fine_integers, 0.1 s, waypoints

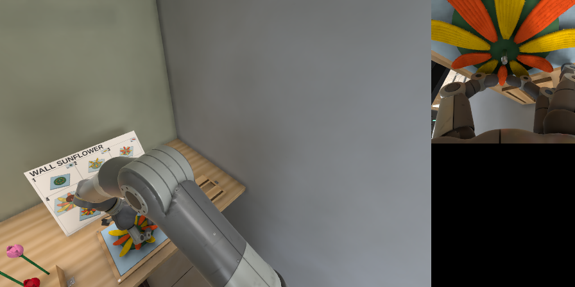R 443 363 37, 2 -45 -89, 100 3 1, 13, tips 0 -21 158, 30 118 163, 0 16 161, -30 116 164. Base. Camera 27 146 751, 80 -10 -60, -13 -99 0
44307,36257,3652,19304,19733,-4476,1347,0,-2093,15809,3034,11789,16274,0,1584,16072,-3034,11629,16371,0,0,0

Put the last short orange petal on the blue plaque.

44287,36271,3674,19300,19742,-4462,0,0,-1849,15720,3034,11655,16407,0,1205,15852,-3034,11598,16412,0,0,3
